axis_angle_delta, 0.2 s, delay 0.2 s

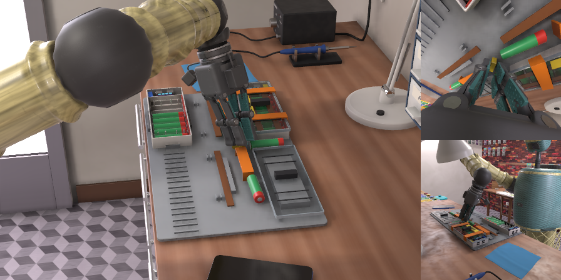R 730 107 44, 26 -29 -92, 76 65 1, 14. Camera 618 -1033 713, 4 86 -51, 100 -6 -2

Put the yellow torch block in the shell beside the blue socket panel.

position: 0.0 0.0 0.2; rotation: -0.01 -0.09 -1.00 0.2; gripper: 0.0
